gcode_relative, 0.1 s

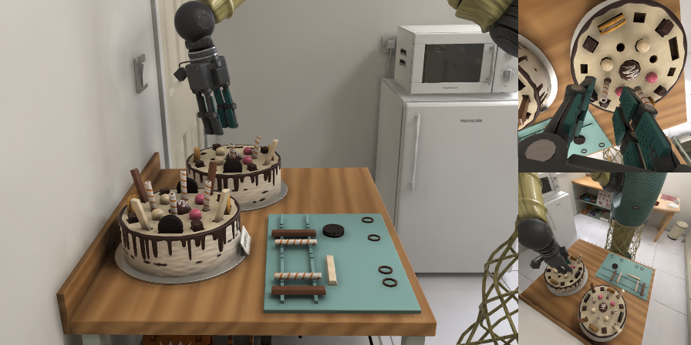R 760 -359 190, -19 6 -98, -84 -52 13, 35. Base. Camera 1002 799 512, -26 -90 -35, -96 28 -2

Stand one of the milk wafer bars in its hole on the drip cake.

G91 G1 X2.2 Y26.2 Z6.0 A1.0 B1.3 C2.3 S35.1
